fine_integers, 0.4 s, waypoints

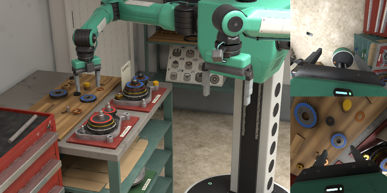R 419 -519 80, 0 -1 -100, -91 41 -1, 78. L 675 236 307, 0 0 -100, 0 -100 0, 110. Base. Camera 1765 771 836, -74 -55 -40, -58 81 -3
41864,-51851,8001,17100,-26322,128,7791,67454,23563,30704,-31406,-17,31,11000,0,0,0

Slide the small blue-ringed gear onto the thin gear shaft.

40884,-53130,6053,17088,-26290,145,7791,67494,23585,30673,-31413,-16,21,11000,-5,-14,3
